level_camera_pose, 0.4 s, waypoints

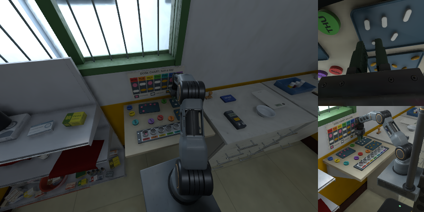R 130 586 650, 0 100 0, 97 0 24, 18. Base. Camera 649, 0 72 69, 100 0 0
R533647412500600500597500524018 B500500500

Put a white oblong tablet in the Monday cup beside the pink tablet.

R538649420500600500597500524018
